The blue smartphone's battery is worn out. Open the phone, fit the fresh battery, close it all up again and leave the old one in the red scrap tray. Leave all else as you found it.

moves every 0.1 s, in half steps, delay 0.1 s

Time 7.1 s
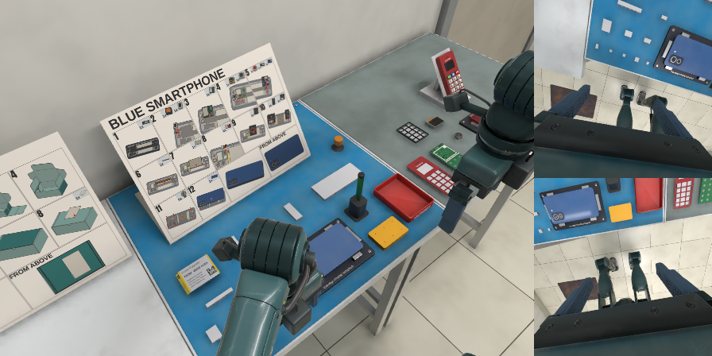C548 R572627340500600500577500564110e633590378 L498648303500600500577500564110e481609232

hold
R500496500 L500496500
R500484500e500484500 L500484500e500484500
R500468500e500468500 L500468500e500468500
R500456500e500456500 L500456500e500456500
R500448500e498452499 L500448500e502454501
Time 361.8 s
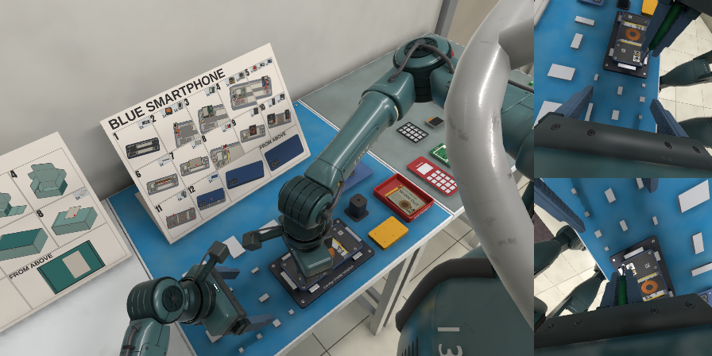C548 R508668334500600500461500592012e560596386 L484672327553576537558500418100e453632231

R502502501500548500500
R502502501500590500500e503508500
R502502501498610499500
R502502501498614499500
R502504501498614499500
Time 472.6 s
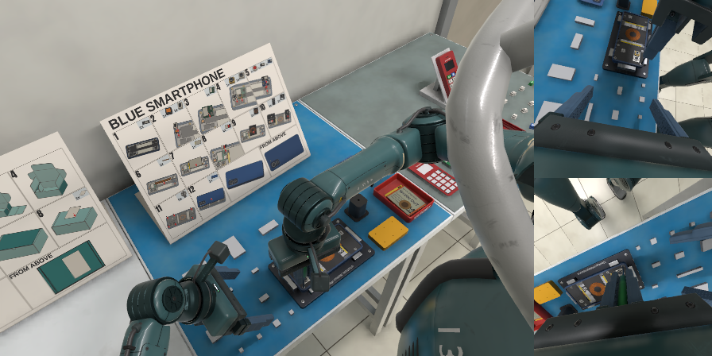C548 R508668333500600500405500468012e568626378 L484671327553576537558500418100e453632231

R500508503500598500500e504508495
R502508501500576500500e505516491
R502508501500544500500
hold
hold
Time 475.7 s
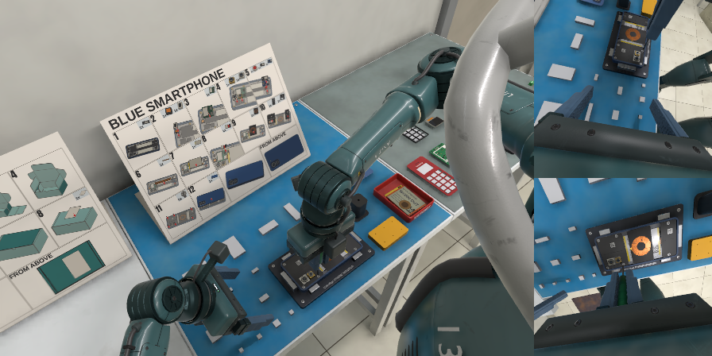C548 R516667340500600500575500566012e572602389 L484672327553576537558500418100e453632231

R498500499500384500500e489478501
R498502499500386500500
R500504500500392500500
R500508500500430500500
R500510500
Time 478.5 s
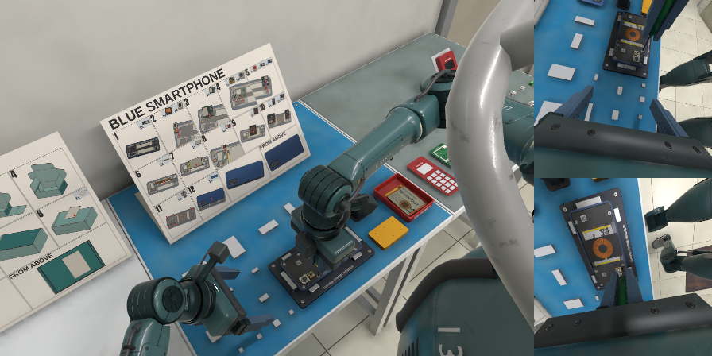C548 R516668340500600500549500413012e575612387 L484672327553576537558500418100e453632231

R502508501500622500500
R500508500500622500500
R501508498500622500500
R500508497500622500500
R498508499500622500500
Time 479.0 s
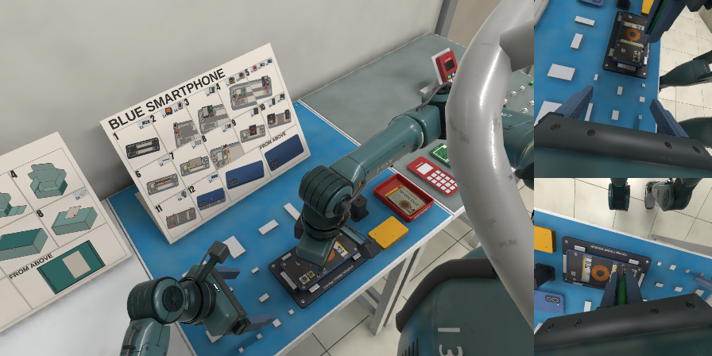C548 R516669339500600500446500416012e576618385 L484671327553576537558500418100e453632231

R498508499500622500500
R500508500500622500500
R500506500499618502500
R500506500499602502500
R500506500500580500500
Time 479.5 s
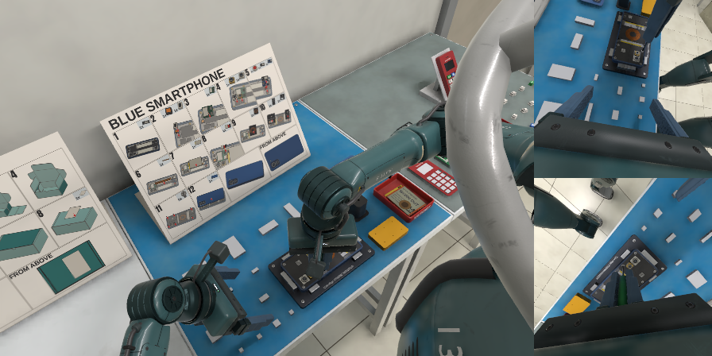C548 R516669339500600501400500508012e577625381 L484671327553576537558500418100e453632231

R498506499498548499500
hold
hold
hold
R500498500
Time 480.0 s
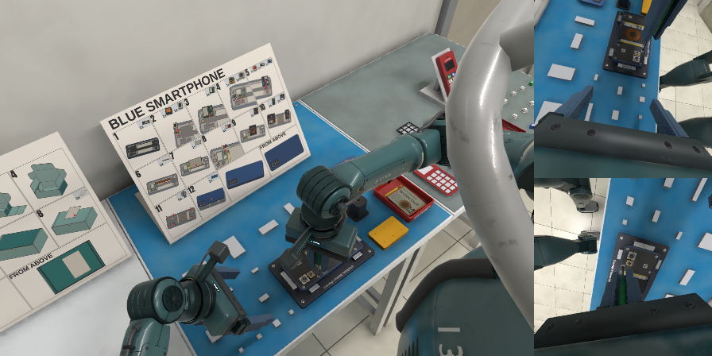C548 R516669339501600500410500544012e577628379 L484671327553577537558500418100e453632231

R498490499499494502500
R500490500500454500500
R500494500500408500500e493468518
R500498500500384500500
R502500501500380500500
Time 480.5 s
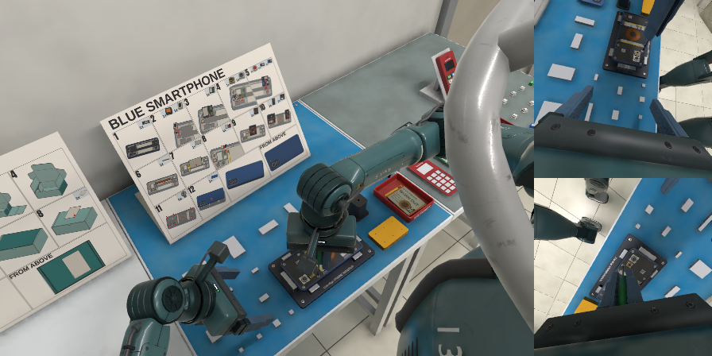C548 R516667339500600500400500501012e577625381 L484671327553576537558500418100e453632231

R503500500500382500500
R501500498500382500500
R500498500500382500500
R500498500498380499500
R502500501498380499500
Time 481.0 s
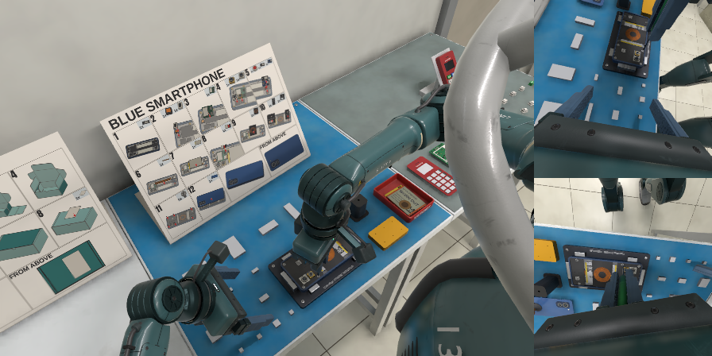C548 R516667339500600501452501413012e575618384 L484672327553576537558500418100e453632231

R502500501500380500500
R502500501499380502500
R500500500500380500500
R500500500500380500500
R499500502500380500500
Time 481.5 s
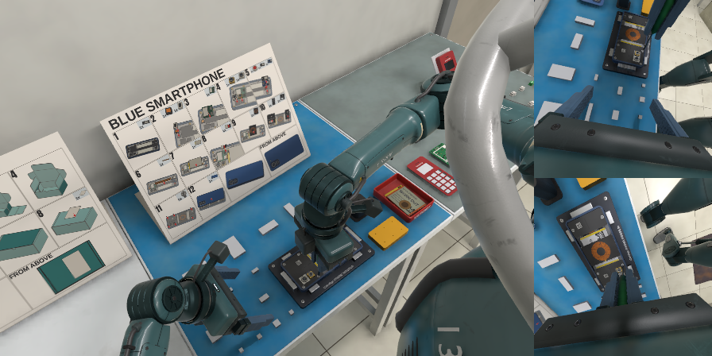C548 R516667339500600500555500417012e575612387 L484672327553576537558500418100e453632231

R500500503498382499500e492472506
R499500502498382499500
R497500500500380500500
R500500500500380500500
R500500500500380500500
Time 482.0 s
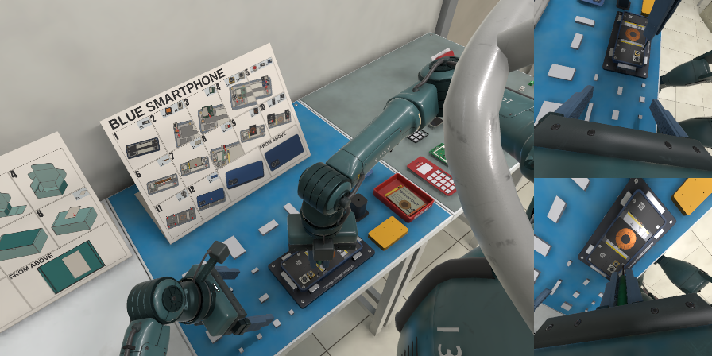C548 R516667340500600500598500521012e573605388 L484672327553576537558500418100e453632231

R500504500500388500500
R500508500500428500500
R500510500500472500500
R500508500
hold
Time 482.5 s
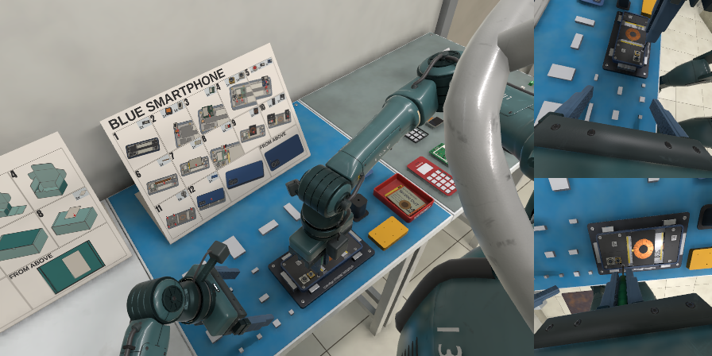C548 R516669340500600500573500568012e572604389 L484672327553576537558500418100e453632231

hold
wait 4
R502506501500546500500
R502508501500592500500
R500508500500614500500
R500506500500616500500
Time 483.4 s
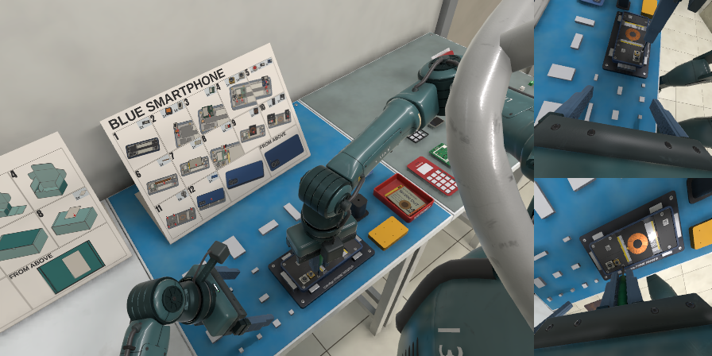C548 R516669340500600500594500533012e573606388 L484671327553576537558500418100e453632231

R500506500500616500500e505518497
R500506500499616502500
R500506500499616502500
R500506500500616500500
R501506498500616500500
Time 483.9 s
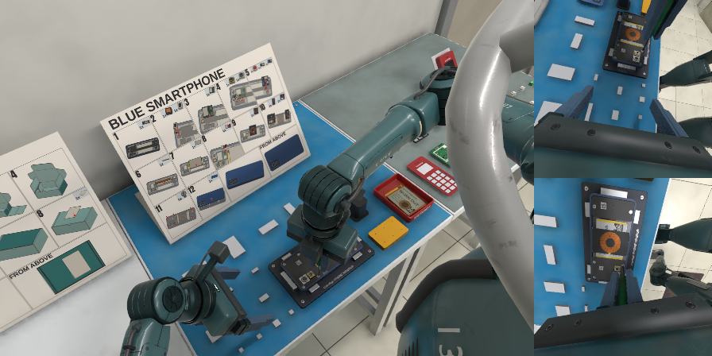C548 R516669340500600500577500436012e574610387 L484672327553576537558500418100e453633231

R501508498500616500500
R501508498500618500500
R501508498500618500500
R500508497500616500500
R498508499500616500500e505522491
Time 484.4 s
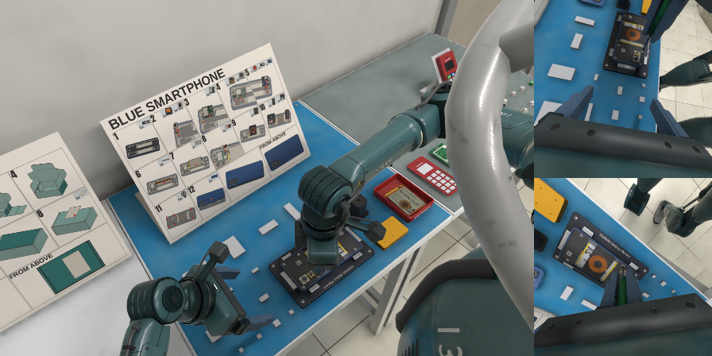C548 R516669339500600500484500401012e576617385 L484671327553576537558500418100e453633231

R500508500500616500500
R500508500499616502500
R500508500500616500500
R500508500500616500500
R500508500500616500500
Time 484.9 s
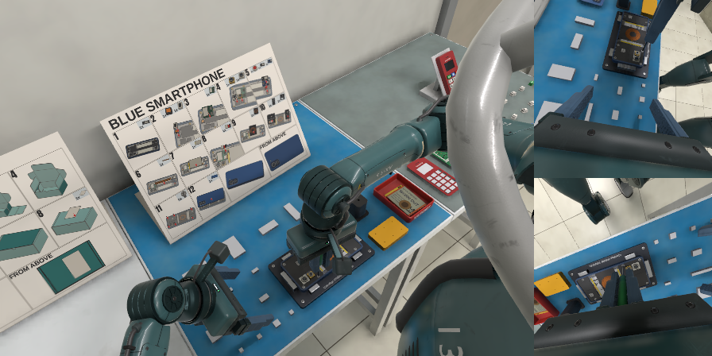C548 R516669339500600500407500463012e577623382 L484671327553577537558500418100e453632231

R500508500500614500500
R500508500500600500500
R500508500500576500500
R500506500500544500500
R500508500500518500500
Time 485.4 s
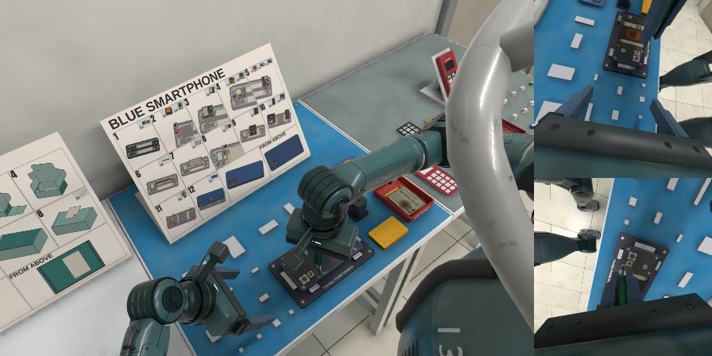C548 R516669339500600500410500544012e578629379 L484671327553576537558500418100e453632231

hold
hold
R500500500
R500494500
R498488499
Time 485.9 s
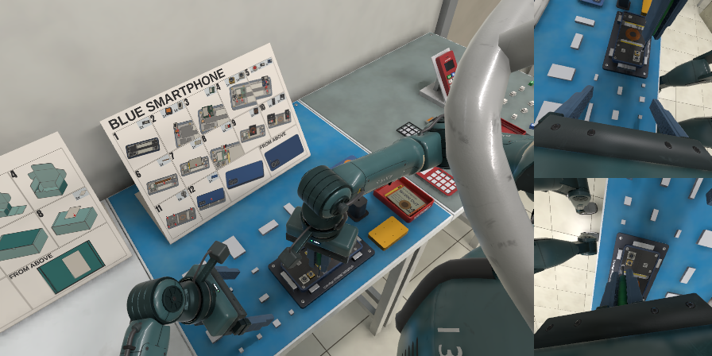C548 R516668339500600500412500547012e578630378 L484672327553576537558500418100e453633231

R500484500500494500500
R506486508500458500500
R511490517500418500500e511448533
R517490527500398500500e522436539
R518488531498394499500e527446530
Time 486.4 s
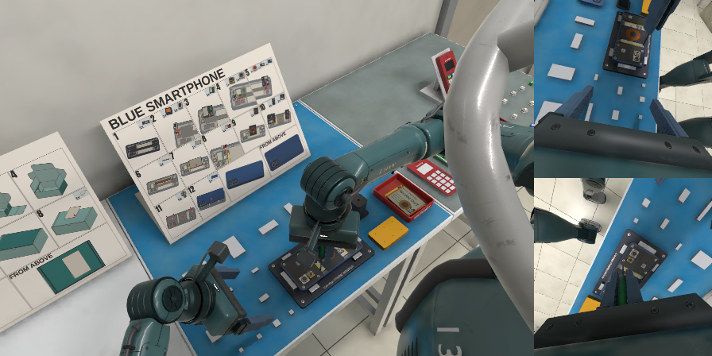C548 R517665342500600501400500510012e578625382 L484671327553576537558500418100e453633231

R521488534498394499500
R523488538500394500500
R526488540500394500500
R528488542500394500500
R527488543500394500500
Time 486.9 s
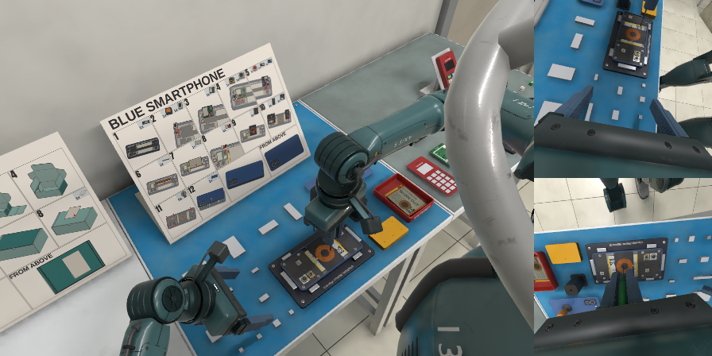C548 R524662351500600500435500424012e588613388 L484672327553576537558500418100e453632231

R528488544500394500500
R527488546500394500500
R530490546500394500500
R530494546500394500500
R528498544500394500500
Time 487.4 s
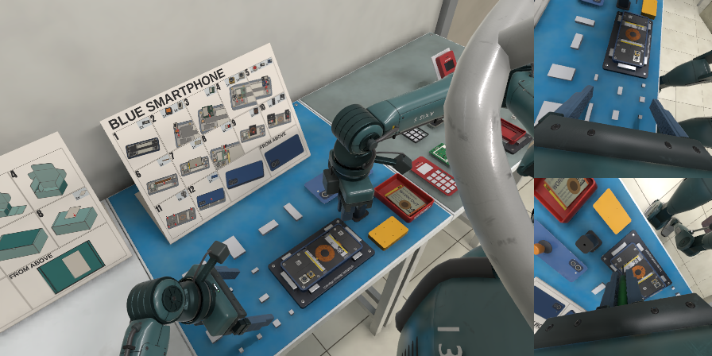C548 R531659363500600500526500403012e600605389 L484672327553576537558500418100e453632231

R525502545500394500500
R525502542501392498500
R523504541501392498500
R523504538500392500500
R520504535500394500500
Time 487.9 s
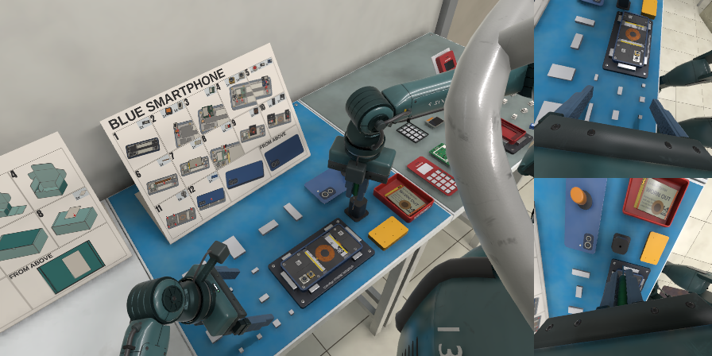C548 R538660375500600500597500475012e612599388 L484672327553576537558500418100e453632231

R518504531500394500500
R515506523501394498500
R511506517501400498500
R508504512500436500500
R506500508498474499500
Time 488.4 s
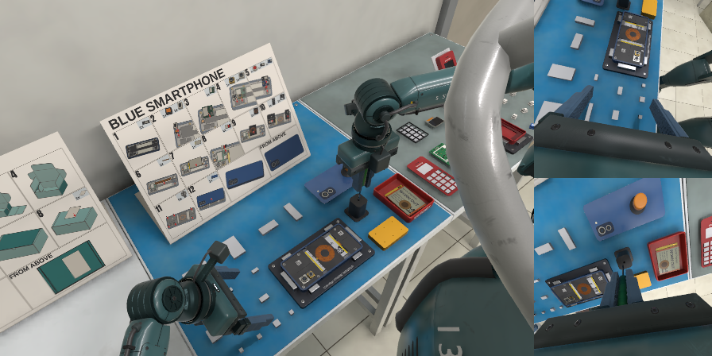C548 R542661381500600501584500554012e616597387 L484672327553576537558500418100e453632231

R503500505
R500500503500500500500
R500500500
hold
hold
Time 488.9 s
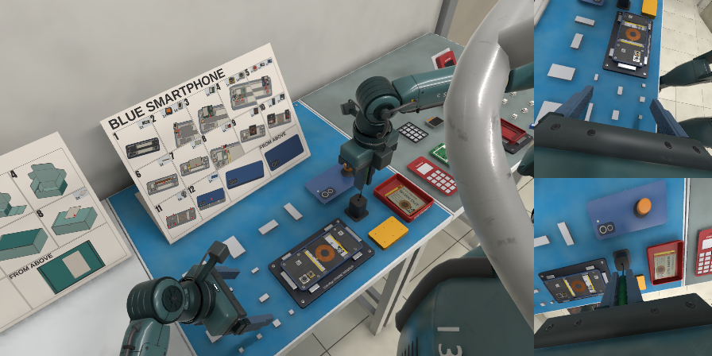C548 R542661382500600500582500558012e617597386 L484672327553576537558500418100e453632231

hold
R497504497
R495506496500498500500
R497508497
R498508499
R500508500
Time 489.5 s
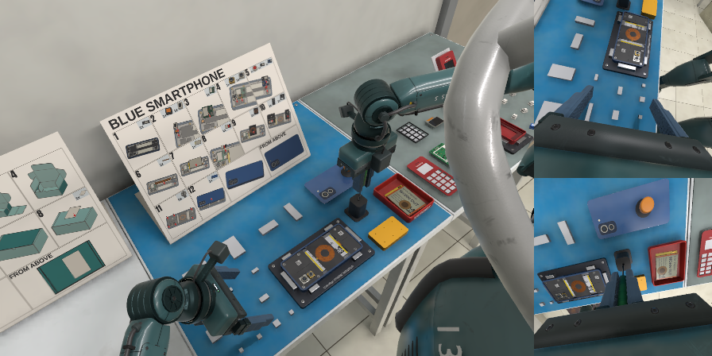C548 R542662381500600500581500558012e616598387 L484672327553576537558500418100e453632231

R500506500
hold
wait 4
R502500501
R500494503
R500498503
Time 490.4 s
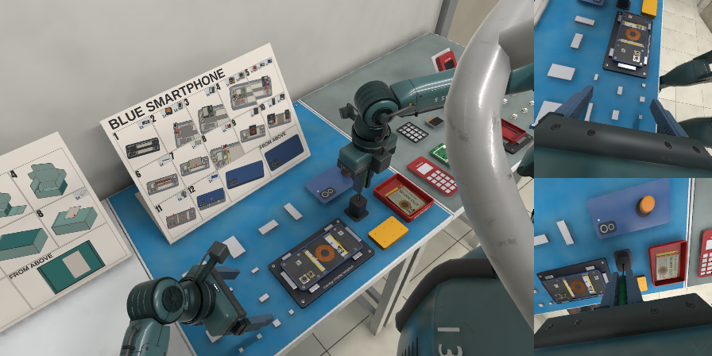C548 R542663381500600500581500558012e616598387 L484672327553576537558500418100e453632231

R500502500
R500508500
R500506500
R500504500
hold
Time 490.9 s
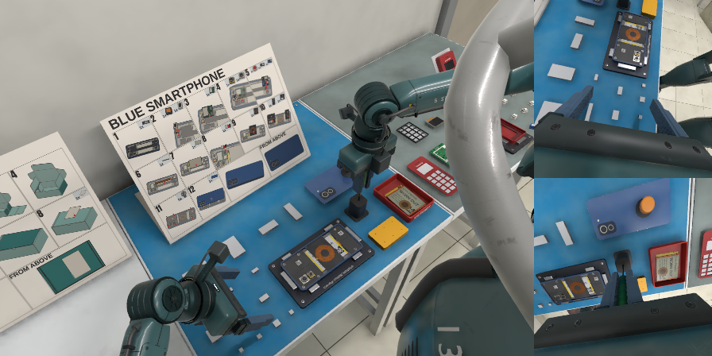C548 R542664381500600500581500558012e616598387 L484672327553576537558500418100e453632231

hold
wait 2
R500514500
R498528499
R500538500
R500540500
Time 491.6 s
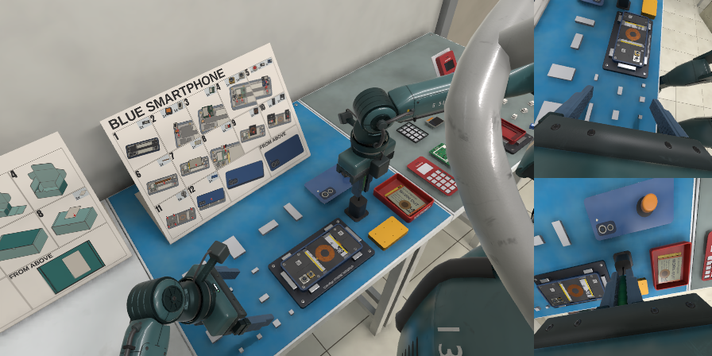C548 R542667381500600500581500558012e615599387 L484672327553576537558500418100e453632231

R501532498
R501522498500500500520
hold
hold
hold
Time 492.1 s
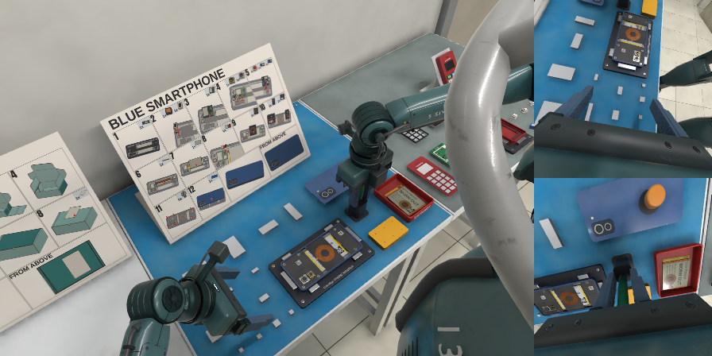C548 R542674381500600500581500558030e615601386 L484672327553576537558500418100e453632231

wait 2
R500498500
R499482502
R499462502
R502436501
R502416501
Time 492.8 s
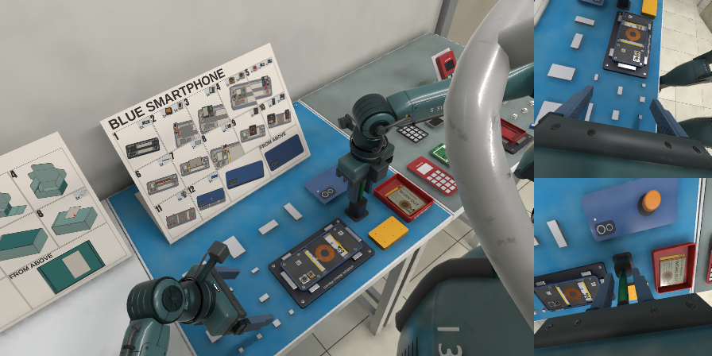C548 R542666382500600500581500558032e616599386 L484672327553576537558500418100e453632231

R500406503
R501412511500500500500
R498446546e500478503
R494484581
R493510599
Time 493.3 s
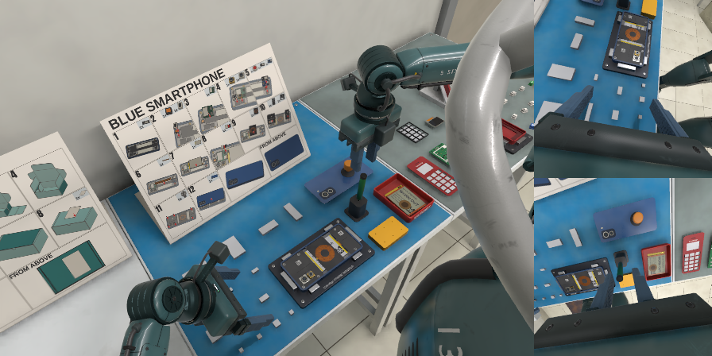C548 R542649388500600500581500558032e617594387 L484672327553576537558500418100e453632231

R495526593
R497554576
R499578554
R499588536
R499580523
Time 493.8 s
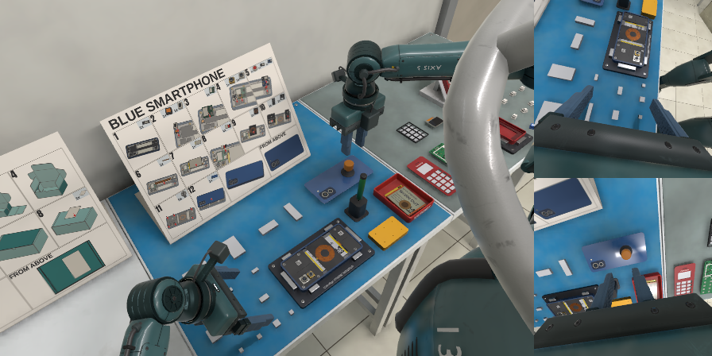C548 R541661408500600499581500558032e613596388 L484672327553577537558500418100e453633231

R500558513
R501530508
R500512503
R500504500
hold
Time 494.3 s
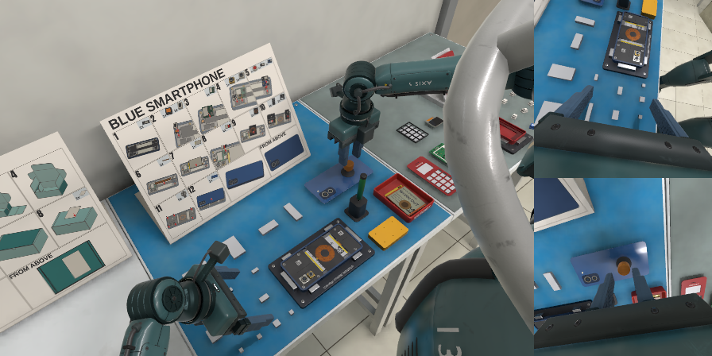C548 R541671410500600500581500558032e611600388 L484672327553577537558500418100e453633231

hold
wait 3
R502516504
R502534507
R502544504
R500544503
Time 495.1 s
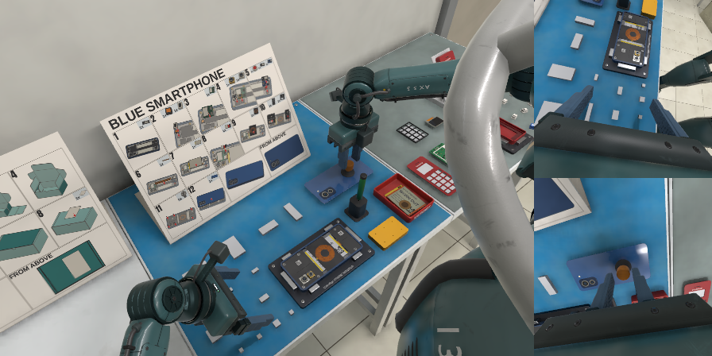C548 R541677411500600500581500558032e610602388 L484672327553576537558500418100e453633231

R502534501
R500524500
R500512500
R500504500
hold
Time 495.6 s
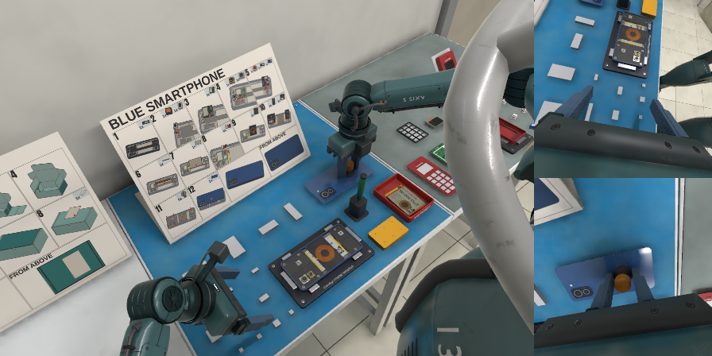C548 R541683411500600500581500558032e608604388 L484672327553576537558500418100e453633231

R500498500500500500468
hold
R500500500
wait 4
R500504500
R501506498
R501502498
R501496498
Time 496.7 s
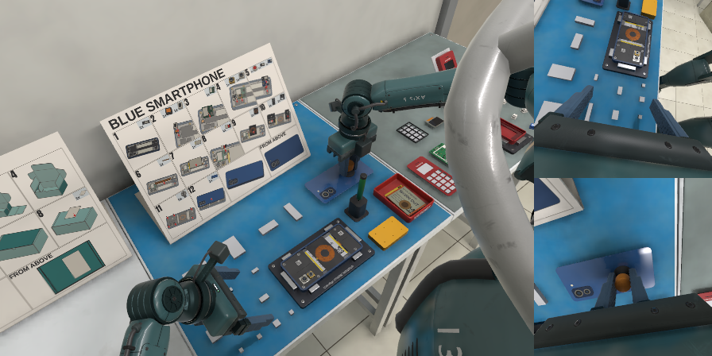C548 R541682411500600500581500558023e609604388 L484672327553576537558500418100e453633231

R498490499
R498486499
R498490499
R500496500
hold
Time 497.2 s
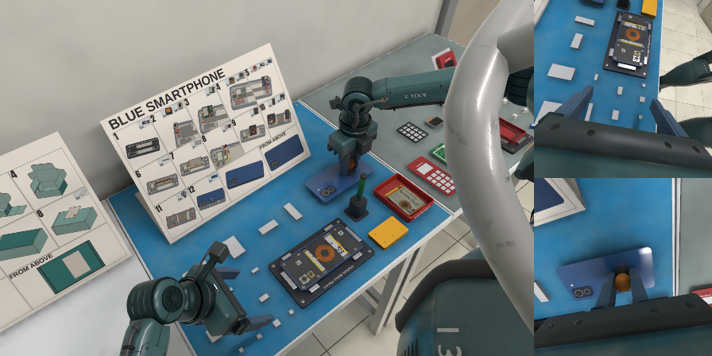C548 R541680411500600500581500558023e609603388 L484672327553576537558500418100e453633231

hold
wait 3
R494482495
R483466489
R459460468
R437468447
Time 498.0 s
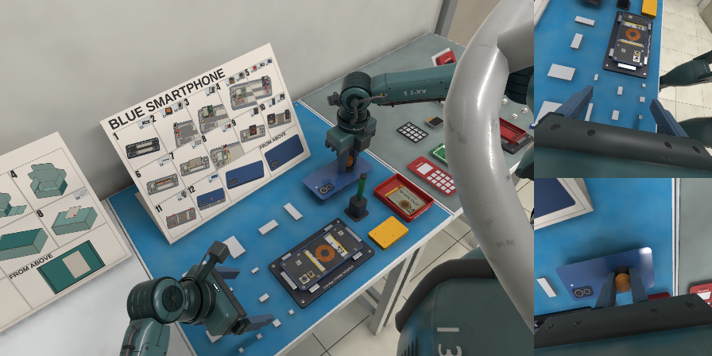C548 R539676409500600500581500558023e609603388 L484672327553576537558500418100e453633231

R423480433
R418490429
R420498425e428512505
R426500423e433510502
R453498413e453514497
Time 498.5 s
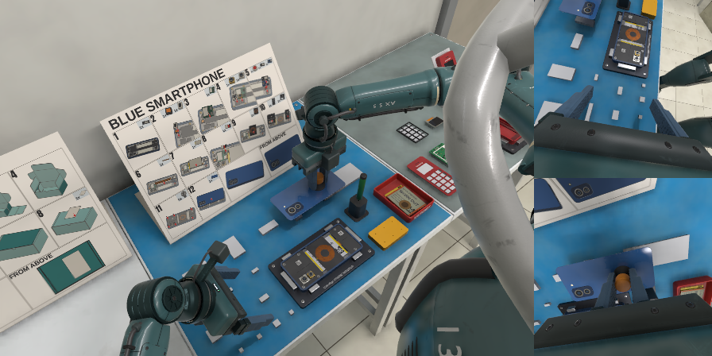C548 R517672389500600500581500558023e591606390 L484671327553577537558500418100e453632231

R483500399
R515504398
R537508400
R547510409
R547514419
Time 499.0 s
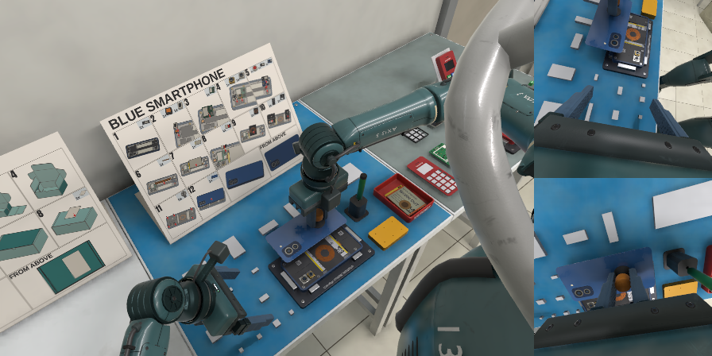C548 R520673364500600501581500558023e590610389 L484672327553576537558500418100e453632231

R535514443
R517510467
R506504487
hold
hold
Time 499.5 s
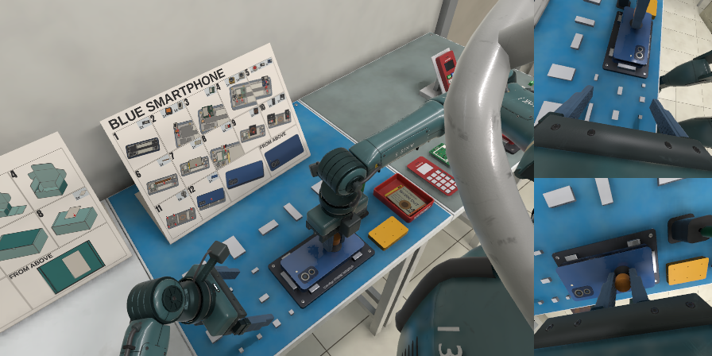C548 R525675355500600500581500558023e592612388 L484672327553576537558500418100e453632231

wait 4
R500504500
R500508503500502500500
R500510503
R499506502
R500504500
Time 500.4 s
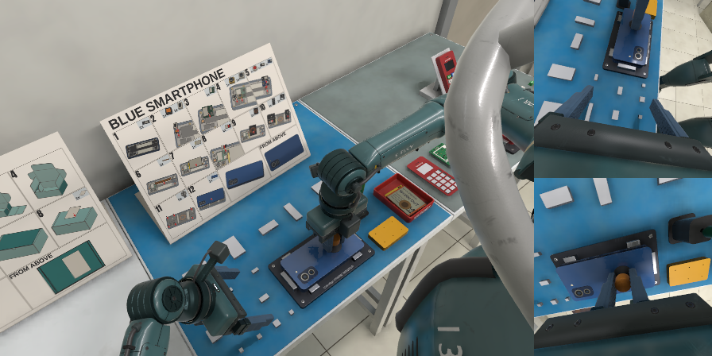C548 R525677356500600500582500558023e592612388 L484672327553576537558500418100e453632231

hold
hold
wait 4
R499500502
R499500502500498500500
R499502502
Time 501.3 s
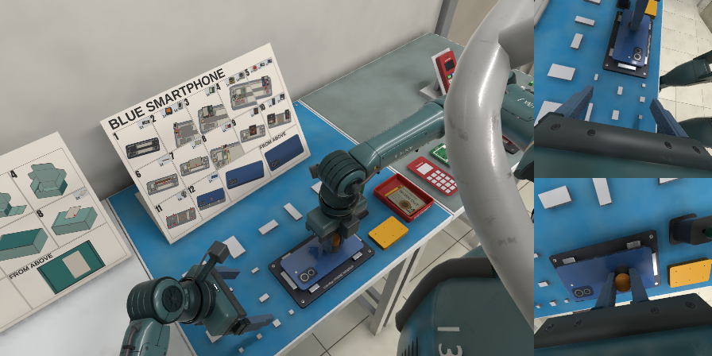C548 R525677356500600500582500558023e592612388 L484672327553576537558500418100e453632231

R499504502
R499506502
R502506501
R502508501
R503510500
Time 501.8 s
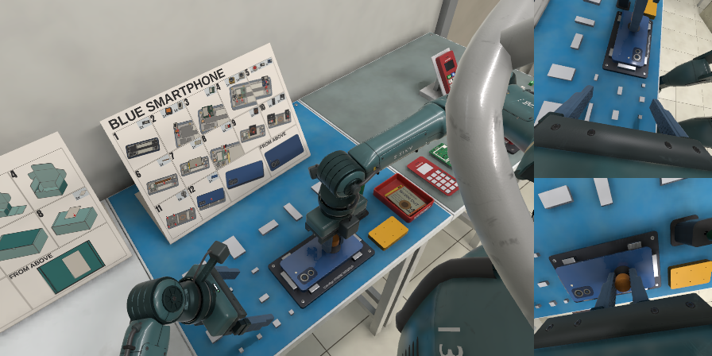C548 R525678356500600500581500558023e592613388 L484671327553576537558500418100e453632231

R501514498
R501516498501500498500
R501516498507500488500
R501514498515502476500
R501514498520502470500
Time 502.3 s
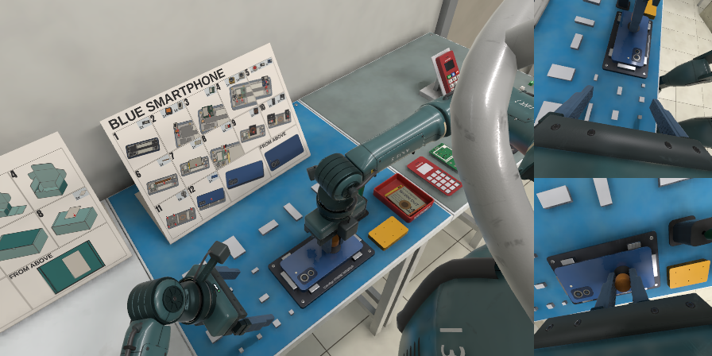C548 R525678356504600504581494558023e590613388 L484671327552577537558500418100e453632231

R501512498520500470500
R501514498514500477500
R500512500
R502500501
R503484503
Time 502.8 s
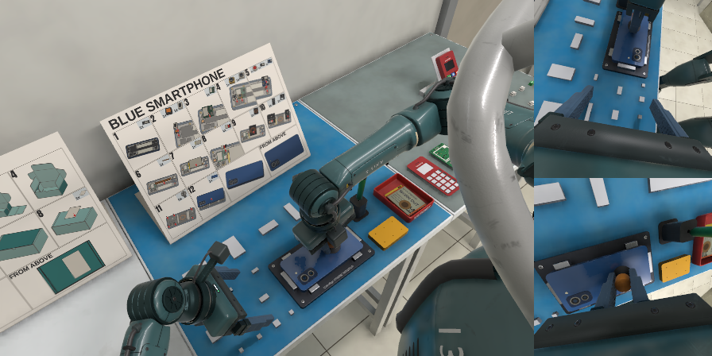C548 R524677356521597515578475556023e577615386 L484672327553576537558500418100e453632231

R502468501497500503500
R498462499494500510500
R497474497486500520500
R496488499481500526500
R501496511482500524500
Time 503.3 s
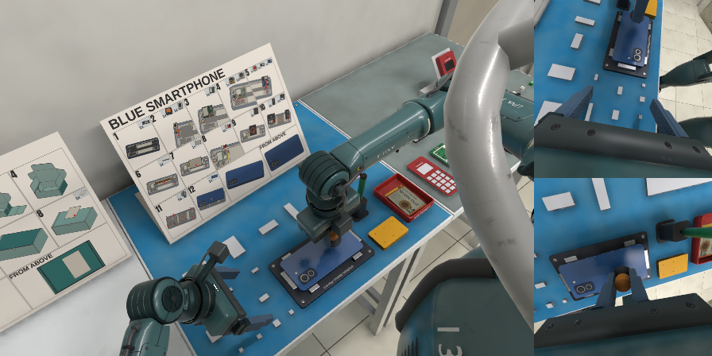C548 R524671355511599508580486558023e582612388 L484671327553576537558500418100e453632231

R504498529487500518500
R510500563492500509500
R515502591
R516502605
R517502608
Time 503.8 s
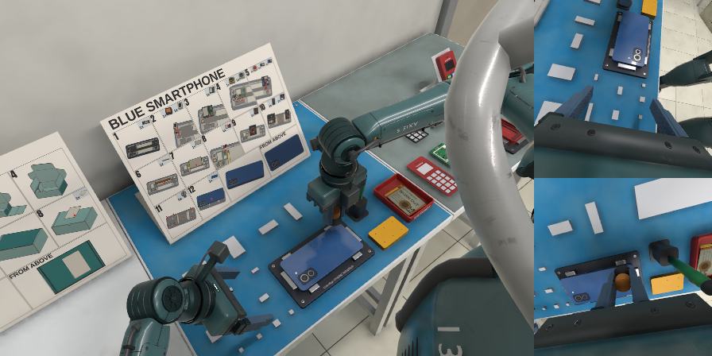C548 R527671373500600499581500558023e600606389 L484671327553576537558500418100e453632231

R521502612
R524502611
R521500612
R516496612
R516496612
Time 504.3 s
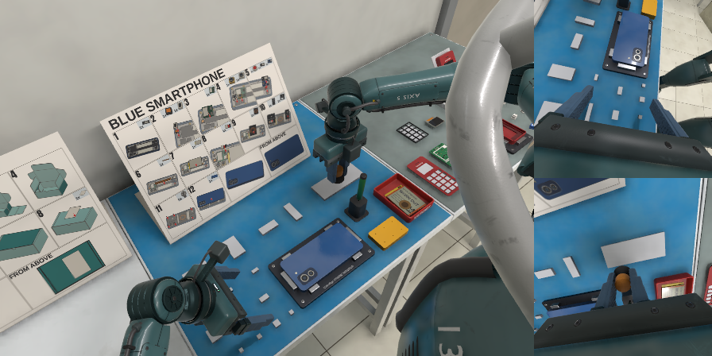C548 R532671400500600499581500558023e605603389 L484671327553576537558500418100e453632231

R518498609
R521500609
R521504606
R517522592
R512542573
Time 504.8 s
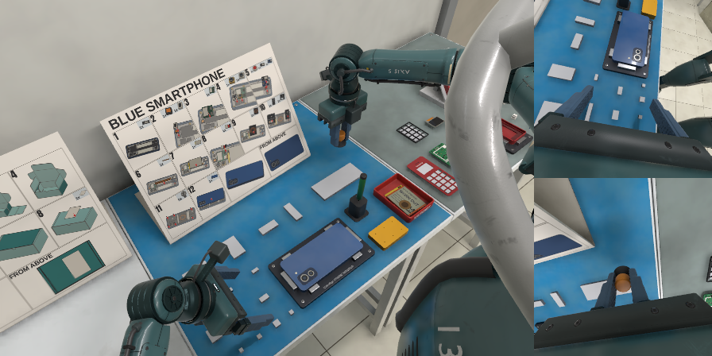C548 R537672430500600499581501558023e599603390 L484671327553577537558500418100e453632231

R506544539503500500500
R503534513
R500516500
hold
R500502500
